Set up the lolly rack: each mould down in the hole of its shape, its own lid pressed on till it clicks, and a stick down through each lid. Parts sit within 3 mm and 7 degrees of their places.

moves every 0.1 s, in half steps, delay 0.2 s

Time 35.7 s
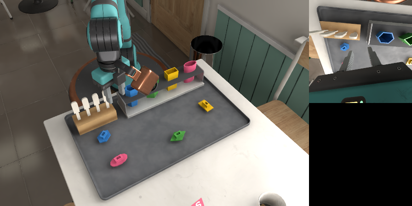C547 R463662405500600500565500576042

R456564432500460500500
R467552451499470501500
R481530476499484501500
hold
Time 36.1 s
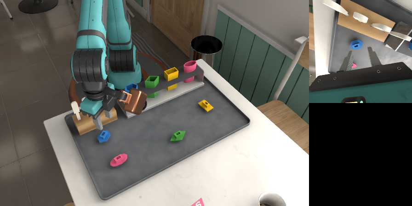C547 R454676390500600501541499591042

hold
R501498501
hold
hold
hold
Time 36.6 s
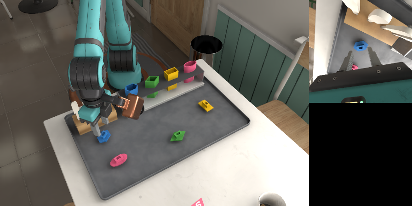C547 R453678389500600500538500592042

hold
R501496504
hold
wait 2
R501522501
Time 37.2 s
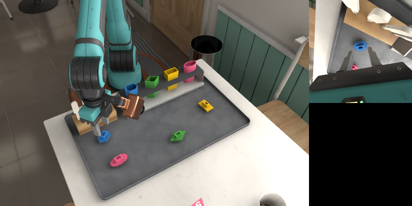C547 R453678389500600500538500592042

R501542501
R501546501
R500530503
R500516503
R501514504
